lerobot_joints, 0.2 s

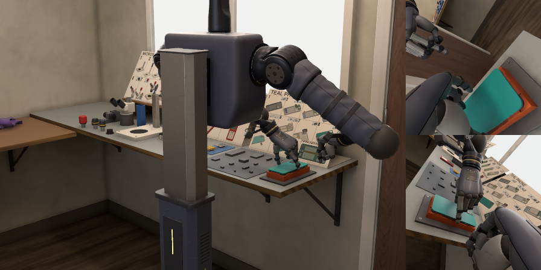R joints 15 56 -39 111 90 -38 -48, 436 -156 922, 13 30 -95, 39 86 33, 0, tips 21 44 80, 17 48 125, 6 43 74, -10 40 66, -22 39 60. L joints 39 30 -69 101 54 -48 -41, 460 -3 869, 33 -4 -94, 7 100 -1, 54, tips 15 0 124, 15 -94 125, 6 -44 72, -10 -41 64, -22 -40 57. Torso joints 800. Base. Camera -1155 -1012 1479, 72 65 -25, 67 -75 -1
{"right_j1.pos": 14.6, "right_j2.pos": 55.8, "right_j3.pos": -39.1, "right_j4.pos": 110.6, "right_j5.pos": 89.7, "right_j6.pos": -38.0, "right_j7.pos": -47.6, "right_grip.pos": 0, "right_thumb_x.pos": 21.2, "right_thumb_y.pos": 44.3, "right_thumb_z.pos": 80.1, "right_index_x.pos": 17.4, "right_index_y.pos": 48.5, "right_index_z.pos": 124.7, "right_middle_x.pos": 5.9, "right_middle_y.pos": 43.4, "right_middle_z.pos": 74.2, "right_ring_x.pos": -10.0, "right_ring_y.pos": 40.0, "right_ring_z.pos": 66.4, "right_little_x.pos": -22.3, "right_little_y.pos": 39.2, "right_little_z.pos": 59.6, "left_j1.pos": 38.6, "left_j2.pos": 30.2, "left_j3.pos": -68.9, "left_j4.pos": 100.7, "left_j5.pos": 53.7, "left_j6.pos": -47.9, "left_j7.pos": -41.2, "left_grip.pos": 57, "left_thumb_x.pos": 15.1, "left_thumb_y.pos": 0.4, "left_thumb_z.pos": 124.2, "left_index_x.pos": 15.0, "left_index_y.pos": -94.4, "left_index_z.pos": 125.2, "left_middle_x.pos": 6.2, "left_middle_y.pos": -43.6, "left_middle_z.pos": 72.0, "left_ring_x.pos": -10.1, "left_ring_y.pos": -40.5, "left_ring_z.pos": 64.1, "left_little_x.pos": -21.6, "left_little_y.pos": -39.6, "left_little_z.pos": 56.8, "t1.pos": 800.3, "forward.pos": 0.0, "left.pos": 0.0, "turn_left.pos": 0.0}

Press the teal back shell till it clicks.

{"right_j1.pos": 14.6, "right_j2.pos": 55.8, "right_j3.pos": -39.1, "right_j4.pos": 110.6, "right_j5.pos": 89.7, "right_j6.pos": -38.0, "right_j7.pos": -47.6, "right_grip.pos": 0, "right_thumb_x.pos": 21.2, "right_thumb_y.pos": 44.4, "right_thumb_z.pos": 80.1, "right_index_x.pos": 17.5, "right_index_y.pos": 48.3, "right_index_z.pos": 124.7, "right_middle_x.pos": 5.9, "right_middle_y.pos": 43.4, "right_middle_z.pos": 74.1, "right_ring_x.pos": -9.8, "right_ring_y.pos": 39.7, "right_ring_z.pos": 66.0, "right_little_x.pos": -22.3, "right_little_y.pos": 39.2, "right_little_z.pos": 59.5, "left_j1.pos": 39.3, "left_j2.pos": 30.8, "left_j3.pos": -68.3, "left_j4.pos": 103.1, "left_j5.pos": 53.6, "left_j6.pos": -49.7, "left_j7.pos": -39.6, "left_grip.pos": 57, "left_thumb_x.pos": 15.4, "left_thumb_y.pos": 0.4, "left_thumb_z.pos": 124.2, "left_index_x.pos": 15.1, "left_index_y.pos": -94.5, "left_index_z.pos": 125.2, "left_middle_x.pos": 6.2, "left_middle_y.pos": -43.7, "left_middle_z.pos": 73.7, "left_ring_x.pos": -10.2, "left_ring_y.pos": -40.6, "left_ring_z.pos": 64.7, "left_little_x.pos": -21.7, "left_little_y.pos": -39.5, "left_little_z.pos": 58.6, "t1.pos": 800.2, "forward.pos": 0.0, "left.pos": 0.0, "turn_left.pos": 0.0}
